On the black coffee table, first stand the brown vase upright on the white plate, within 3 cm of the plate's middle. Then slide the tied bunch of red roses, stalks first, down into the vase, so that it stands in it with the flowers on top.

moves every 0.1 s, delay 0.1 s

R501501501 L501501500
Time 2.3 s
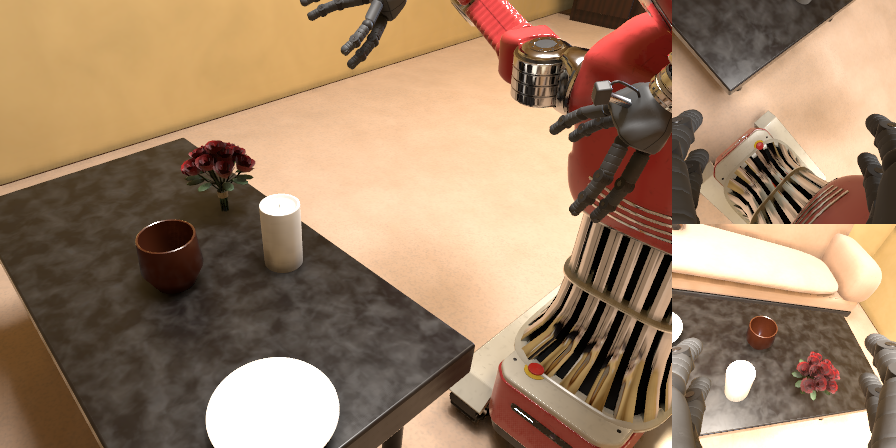C535 R497565492418549471451467581126t518426647i518574647m482574647r482426647e578571577 L586595421459585533504465594126t518574647i518426647m482426647r482574647e623572325

R497504499
R492509496500499499500
R483516493500497497500 L500501501
R475523490499496495500
R470528487499495495500
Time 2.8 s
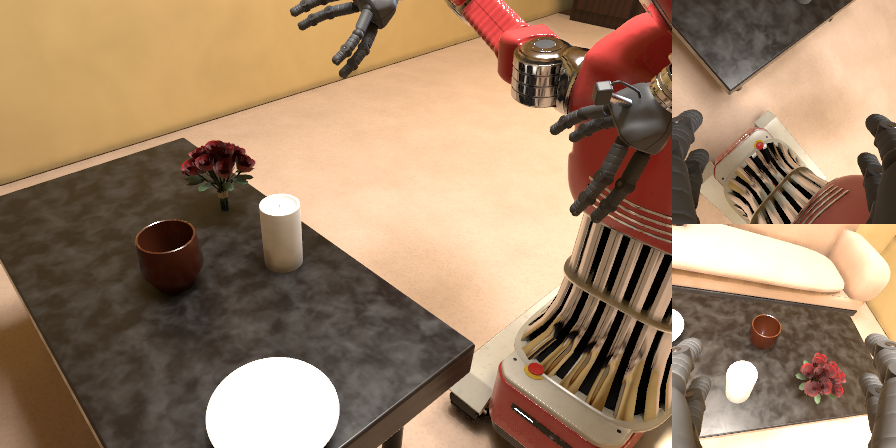C535 R491570490421552468448469579126t518426647i518574647m482574647r482426647e575571576 L586595421459585533504465594126t518574647i518426647m482426647r482574647e623572325

R467531486500495495500
R465533485499495494500
R464534484499495494500
R463534484499494494500
R464533485499494494500
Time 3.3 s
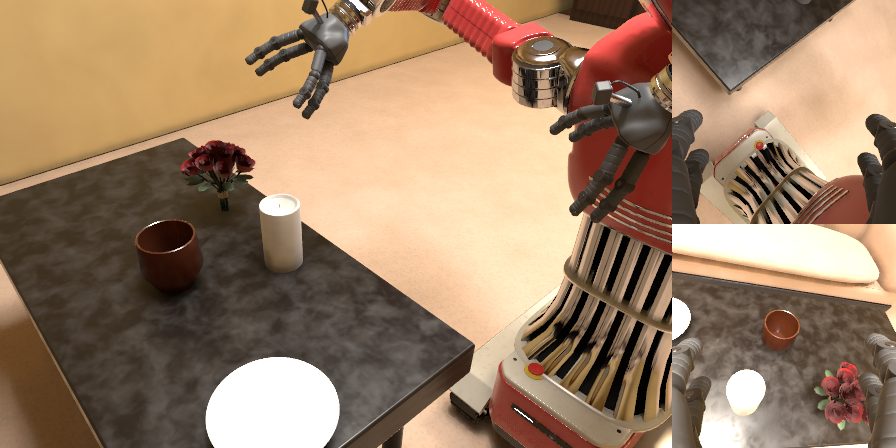C535 R472588481431560460437476574126t518426647i518574647m482574647r482426647e560571572 L586595421459585533504465594126t518574647i518426647m482426647r482574647e623572325

R464533485499495494500
R464533484499495494500
R464533484499494495500
R465533485500494495500
R465532485500495494500
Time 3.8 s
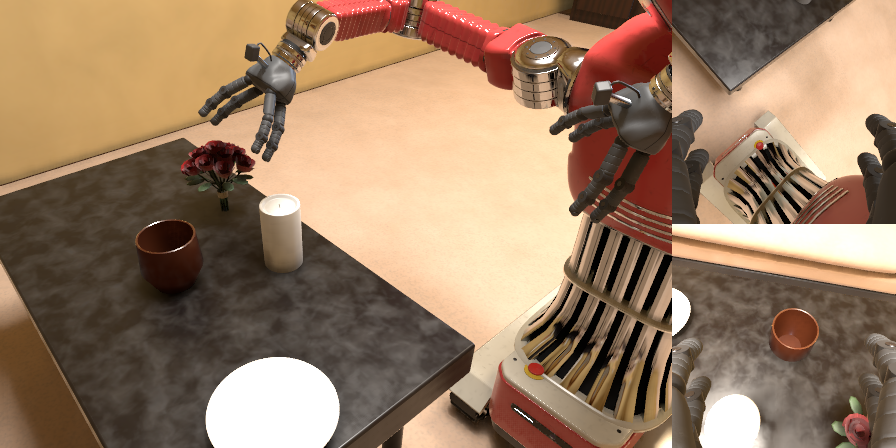C535 R452606472443567452427485567126t518426647i518574647m482574647r482426647e541576563 L586595421459585533504465594126t518574647i518426647m482426647r482574647e623572325

R464533485499495494500
R464533484499495495500
R464532484499495495500
R466530485499495495500
R470528487500496495500e477516467
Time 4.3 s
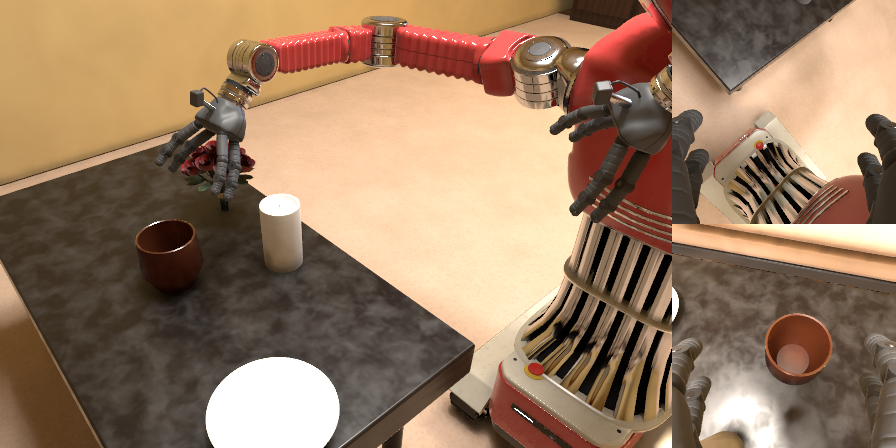C535 R433624463457572446419495559126t518426647i518574647m482574647r482426647e524588547 L586595421459585533504465594126t518574647i518426647m482426647r482574647e623572325

R478521491500497496500e483511473
R485512494500498498500e489506481
R492508497
hold
hold
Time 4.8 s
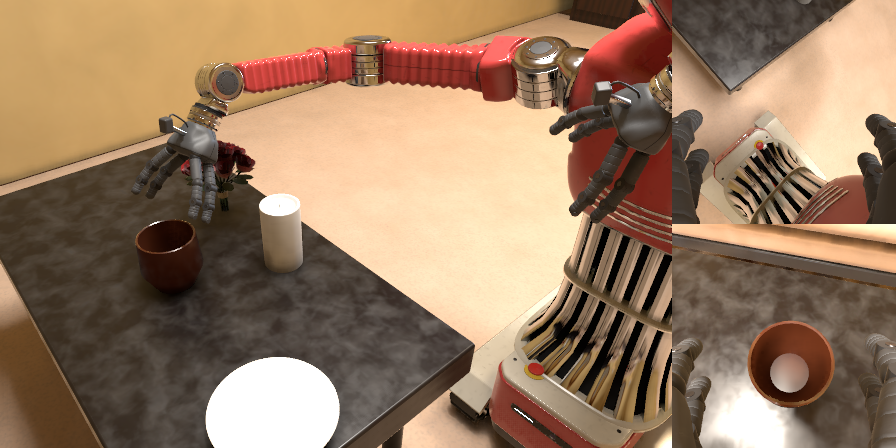C535 R423633459463575444416500555126t518426647i518574647m482574647r482426647e515594534 L586595421459585533504465594126t518574647i518426647m482426647r482574647e623572325

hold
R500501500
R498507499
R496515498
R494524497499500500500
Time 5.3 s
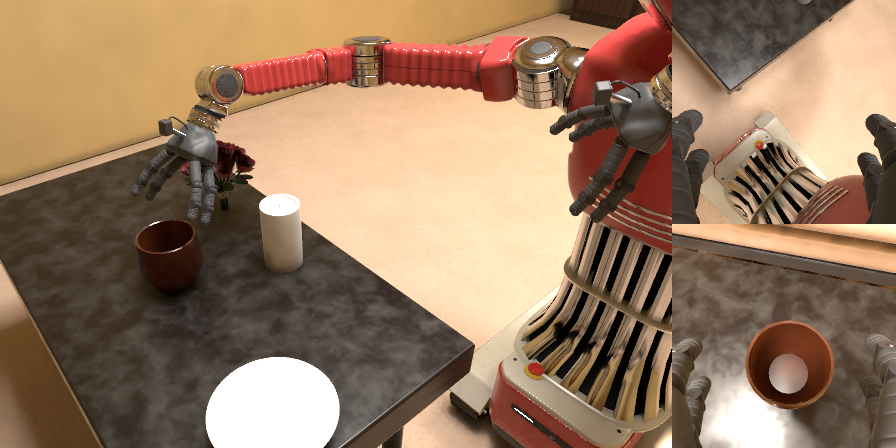C535 R422636458463574445417500555126t518426647i518574647m482574647r482426647e515595533 L586595421459585533504465594126t518574647i518426647m482426647r482574647e623572325

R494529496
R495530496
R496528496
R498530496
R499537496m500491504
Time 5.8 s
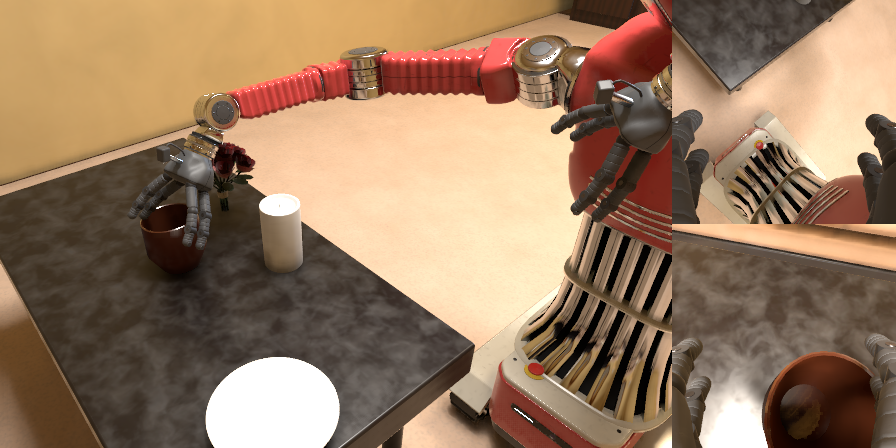C535 R419646456461573444417497555126t518426647i518574647m482585641r482426647e514599530 L587594421459585533504465594126t518574647i518426647m482426647r482574647e623572325

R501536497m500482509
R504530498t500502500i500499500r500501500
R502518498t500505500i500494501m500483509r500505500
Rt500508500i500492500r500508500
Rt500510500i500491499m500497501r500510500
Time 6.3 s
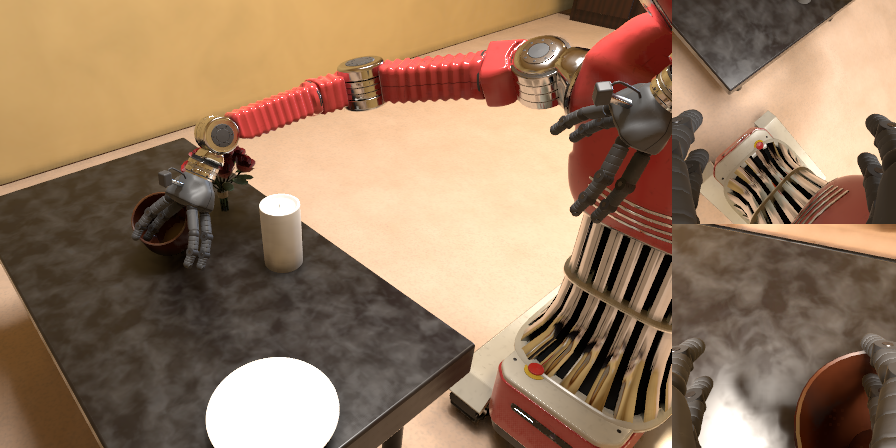C535 R419657455461575446417497555123t518430647i518569648m482576646r482430647e513603526 L586595421459585533504465594126t518574647i518426647m482426647r482574647e623572325

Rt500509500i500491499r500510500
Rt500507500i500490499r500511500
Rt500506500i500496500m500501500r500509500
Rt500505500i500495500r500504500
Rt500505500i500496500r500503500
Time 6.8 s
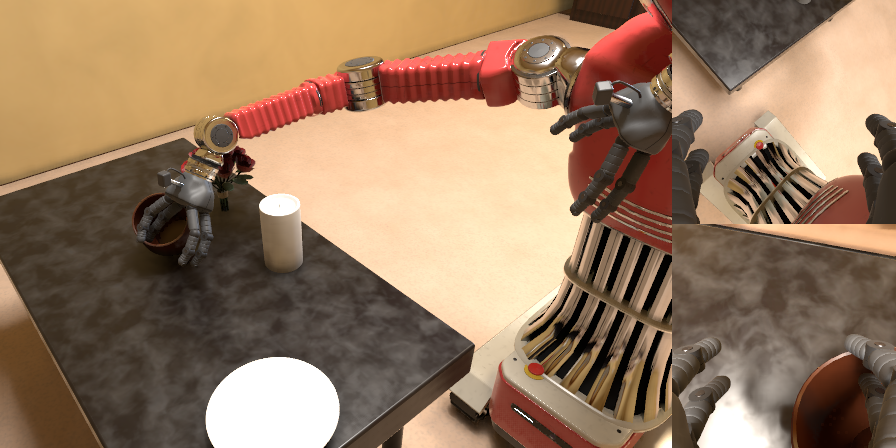C535 R419657455462575446417498556097t518443647i518557647m482574647r482445647e513603526 L586595421459585533504465594126t518574647i518426647m482426647r482574647e623572325

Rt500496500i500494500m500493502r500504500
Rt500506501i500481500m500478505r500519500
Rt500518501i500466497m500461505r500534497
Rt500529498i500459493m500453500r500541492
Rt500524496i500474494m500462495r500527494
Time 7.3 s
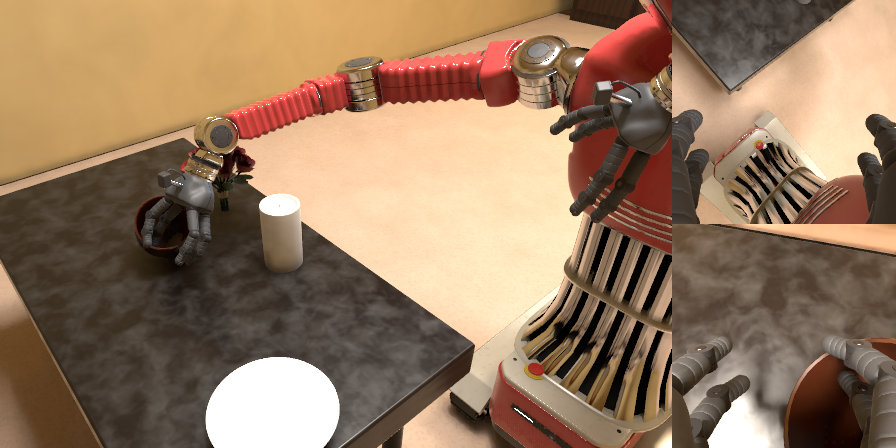C535 R419658455462575446417499556060t518455648i518531646m482549651r482468646e513604526 L586595421459585533504465594126t518574647i518426647m482426647r482574647e623572325

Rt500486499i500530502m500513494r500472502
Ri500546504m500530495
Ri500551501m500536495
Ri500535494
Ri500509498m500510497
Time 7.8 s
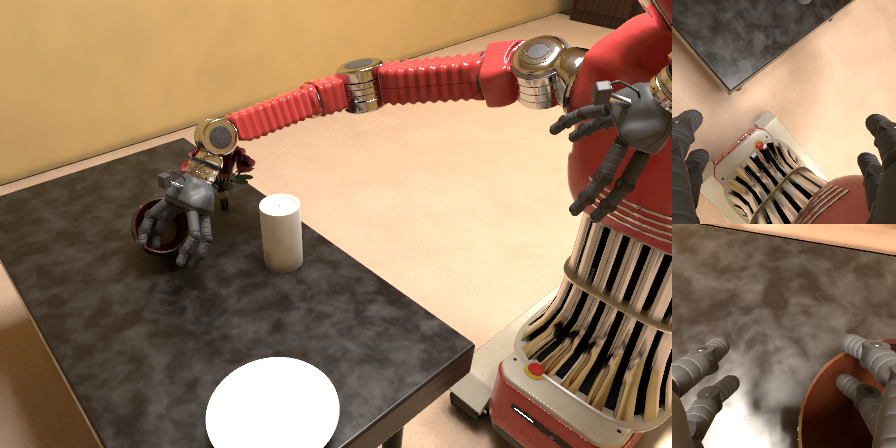C535 R419658455463574444417500555095t518448647i518559646m482557645r482450647e513604526 L586595421459585533504465594126t518574647i518426647m482426647r482574647e623572325

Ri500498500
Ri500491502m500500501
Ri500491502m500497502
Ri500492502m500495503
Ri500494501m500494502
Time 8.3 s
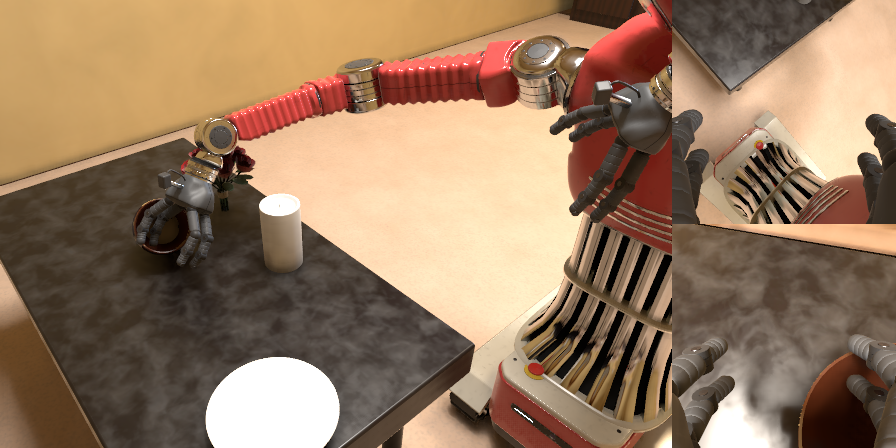C535 R419658455463574444417500555093t518447647i518556646m482560645r482448647e513604526 L586595421459585533504465594126t518574647i518426647m482426647r482574647e623572325

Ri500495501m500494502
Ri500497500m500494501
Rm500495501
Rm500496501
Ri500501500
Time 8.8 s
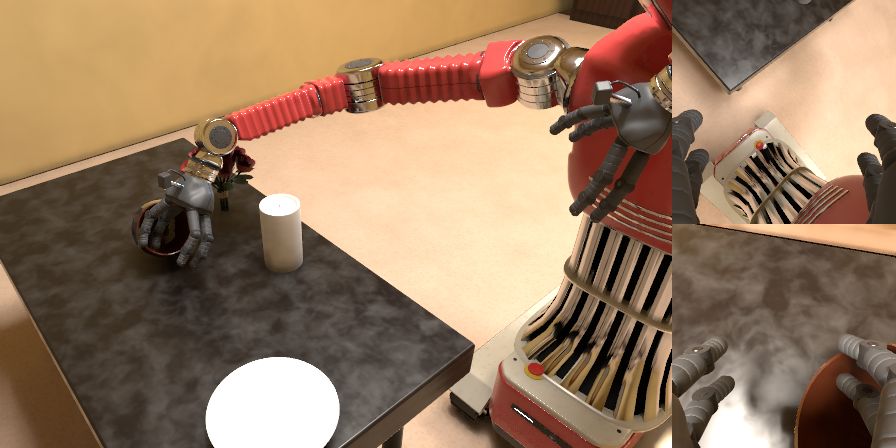C535 R419658455463574444417500555088t518447647i518551647m482553647r482448647e513604526 L586595421459585533504465594126t518574647i518426647m482426647r482574647e623572325

R501500500t500498500i500503500m500500501r500498500
R504496495t500495500i500508500m500506500r500494500
R507492489t500492500i500513500m500511500r500491500
R509488485t500490500i500514500m500515499r500489500
R511485483t500489500i500513499m500517498r500489500
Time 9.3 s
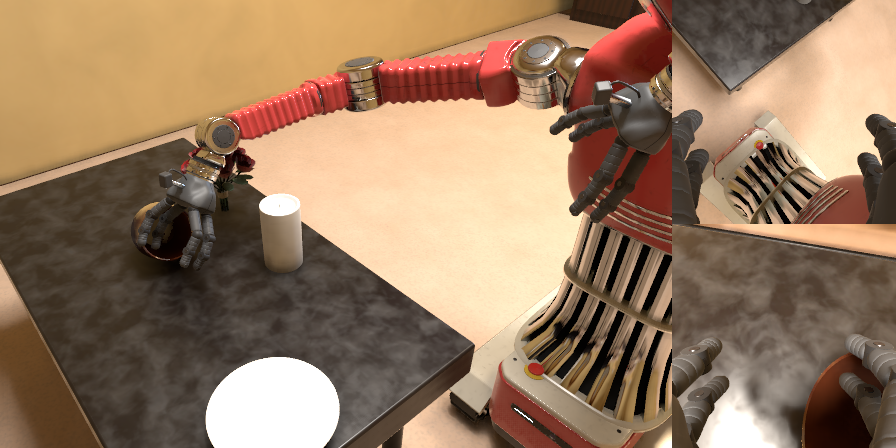C535 R421656452463574444417500555103t518441647i518560647m482559647r482441647e513604526 L586595421459585533504465594126t518574647i518426647m482426647r482574647e623572325

R510485488503498501500t500491500i500510499m500512499r500489499e498489501
R506488496507496502500t500493501i500508500m500508500r500490500
R504489502511494504500t500495500i500505500m500503500r500494500
R503490505514493505500t500496499
R501489508515493506500t500498499m500499500
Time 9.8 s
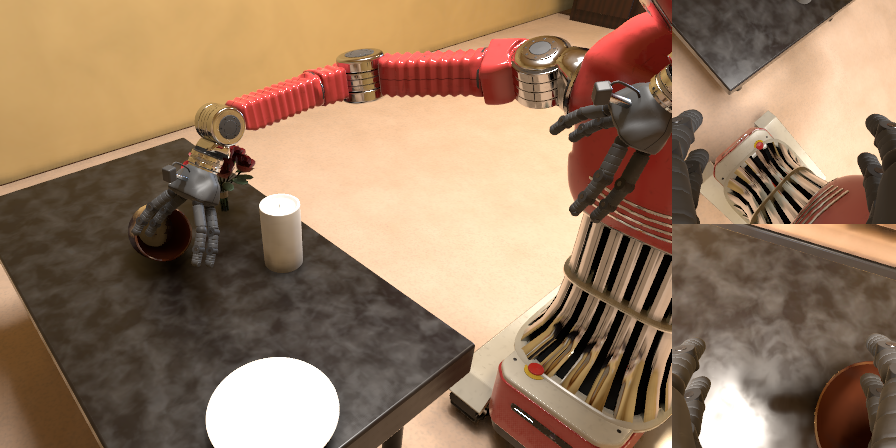C535 R425648449463580453413487547126t518427647i518574647m482574646r482426647e512598526 L586595421459585533504465594126t518574647i518426647m482426647r482574647e623572325

R501490510515493506500
R501490511515493506500
R501489511515493506500
R501490510515493506500
R501490511515493506500
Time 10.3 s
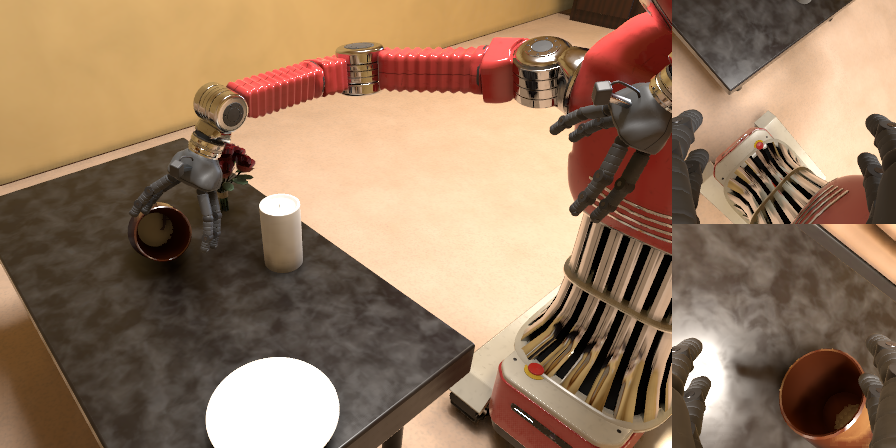C535 R425643455459586470410468531126t518426646i518574647m482574646r482426647e512595526 L586595421459585533504465594126t518574647i518426647m482426647r482574647e623572325

R501489512515492506500
R501490513515492506500
R501493512515493505500
R501496511515493505500
R501498509514494506500
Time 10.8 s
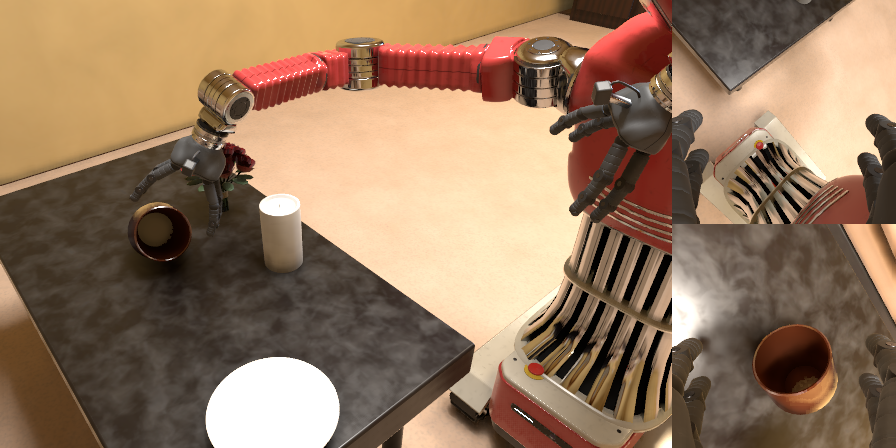C535 R425638461452587488412453506126t518426646i518574647m482574646r482426647e511593526 L586595421459585533504465594126t518574647i518426647m482426647r482574647e623572325

R501501508512495505500
R501502505508496503500
R501502503505497502500
R501502502503499501500
hold
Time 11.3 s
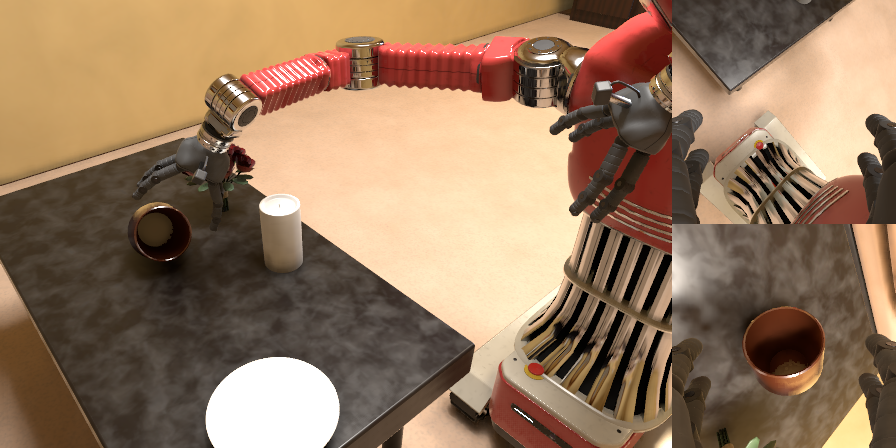C535 R425638465447585498416447491126t518426646i518574647m482574646r482426647e511592527 L586595421459585533504465594126t518574647i518426647m482426647r482574647e623572325

hold
hold
R496507502501499501500
R492515504503498501500e498500496
R488523506504497501500e497503493
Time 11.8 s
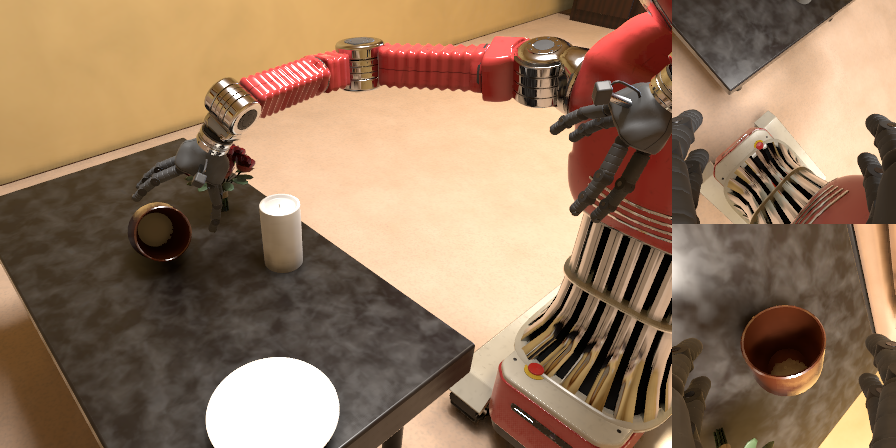C535 R424640465446584500416447489126t518426646i518574647m482574646r482426647e511593526 L586595421459585533504465594126t518574647i518426647m482426647r482574647e623572325

R485524506504497502500e497505492
R484524507
R485522508
R486521509
R486520509
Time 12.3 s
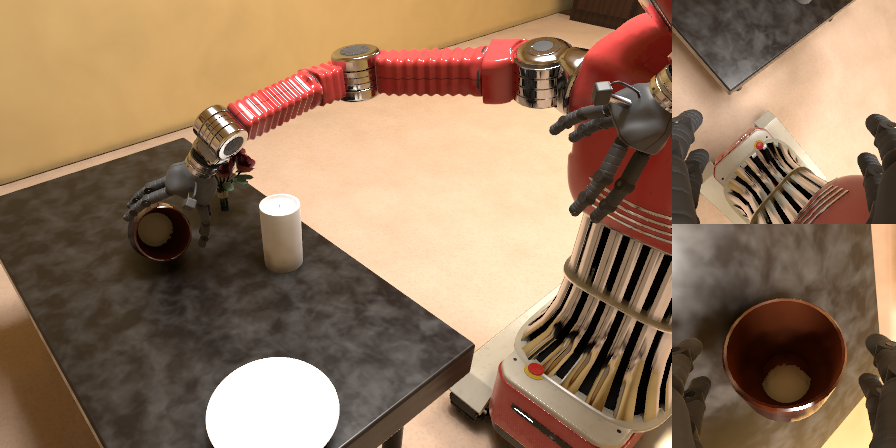C535 R415652469445584502417446484126t518426646i518574647m482574646r482426647e510596522 L586595421459585533504465594126t518574647i518426647m482426647r482574647e623572325

R488517507
R491512505
R496506504
hold
R500500500
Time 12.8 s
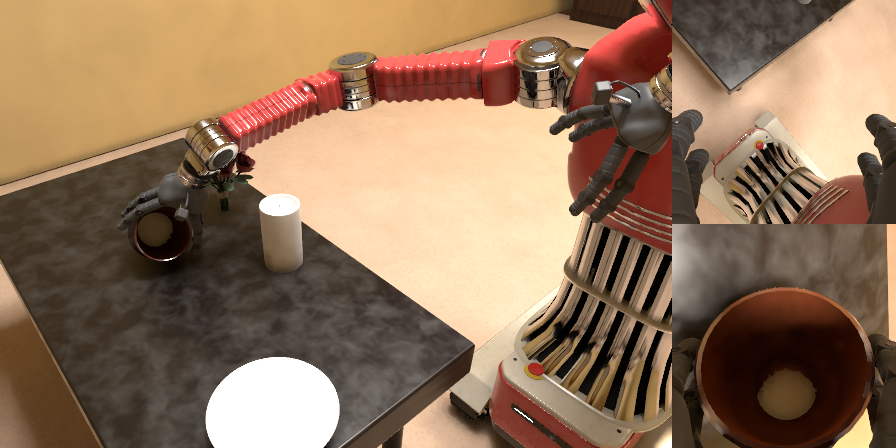C535 R410659472445583502417446484126t518426646i518574647m482574646r482426647e509599518 L586595421459585533504465594126t518574647i518426647m482426647r482574647e623572325

Rt500502500i500498500m500498500r500502500
Rt500506500i500495500m500494500r500505500
Rt500509500i500492500m500491500r500508500
Rt500510500i500490500m500490500r500510500
Rt500510500i500489500m500490500r500510500
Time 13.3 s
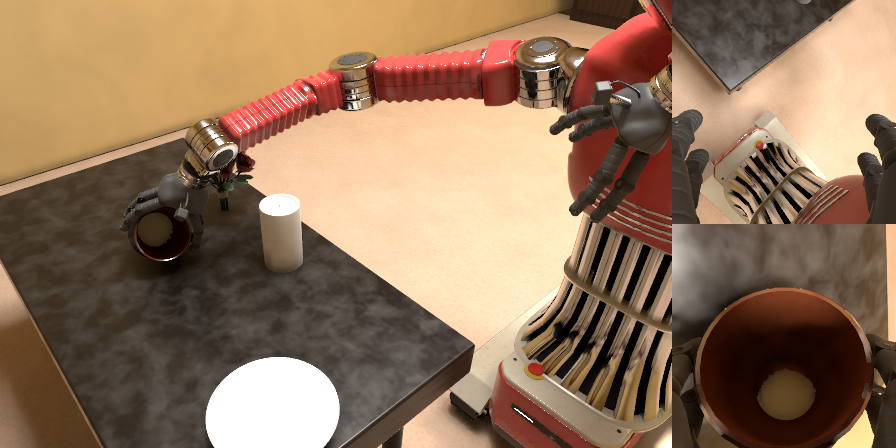C535 R410659472445583502417446484117t518434647i518567647m482566647r482433647e509599518 L586595421459585533504465594126t518574647i518426647m482426647r482574647e623572325

Rt500506500i500489500m500489500
Rt500499501i500495501m500493501r500506501
Rt500510503i500480502m500476503r500523503
Rt500524503i500465500m500461500r500541501
R501500501t500529502i500460498m500455498r500547499
